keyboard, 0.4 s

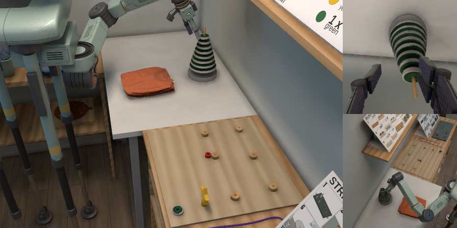R 105 681 1512, 39 91 13, -31 0 95, 60. Base. Camera 1728, 0 60 80, 100 0 0

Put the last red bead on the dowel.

> a2 f20 s94 e4 x24
